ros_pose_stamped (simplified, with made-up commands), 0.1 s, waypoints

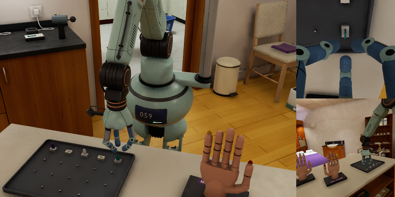R 443 -15 73, 0 1 -100, -86 50 1, 20, tips 0 -18 147, 15 9 147, -15 9 147. Base. Camera 1192 267 684, -85 -21 -48, -25 97 1
pose: {position: {x: 0.4428, y: -0.0150, z: 0.0730}, orientation: {x: -0.498, y: 0.867, z: 0.003, w: 0.000}}
gripper: {position: 0.0197}
thumb: {thumb_x: 0.0000, thumb_y: -0.0181, thumb_z: 0.1470}
index: {index_x: 0.0154, index_y: 0.0088, index_z: 0.1468}
middle: {middle_x: -0.0153, middle_y: 0.0089, middle_z: 0.1468}
base: {forward: 0.0000, left: 0.0000, turn_left: 0.000}

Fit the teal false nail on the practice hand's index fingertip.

pose: {position: {x: 0.4423, y: -0.0156, z: 0.0700}, orientation: {x: -0.493, y: 0.870, z: 0.001, w: 0.001}}
thumb: {thumb_x: 0.0000, thumb_y: -0.0180, thumb_z: 0.1470}
index: {index_x: 0.0163, index_y: 0.0092, index_z: 0.1470}
middle: {middle_x: -0.0155, middle_y: 0.0088, middle_z: 0.1468}
base: {forward: -0.0001, left: 0.0003, turn_left: 0.000}
